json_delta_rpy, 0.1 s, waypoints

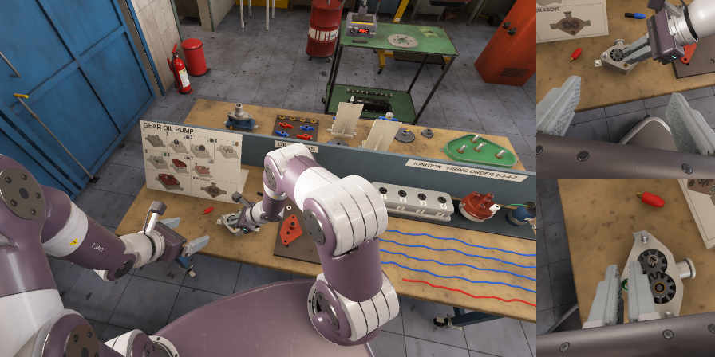R 450 -29 97, 37 53 -76, 82 -58 0, 12. L 358 95 283, 45 -51 -73, -75 -66 -1, 94. Base. Camera 14 -21 907, 58 -18 -79, -30 -95 0

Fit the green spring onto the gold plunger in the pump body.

{"right": {"position": {"x": 4.1, "y": 8.5, "z": -17.7}, "rotation": {"roll": 0.4, "pitch": -0.1, "yaw": 2.2}, "grip": 0.07}, "left": {"position": {"x": -0.8, "y": -1.3, "z": 0.3}, "rotation": {"roll": 0.0, "pitch": 0.0, "yaw": -0.1}}, "base": {"forward": 0.3, "left": -0.4, "turn_left": 0.0}}
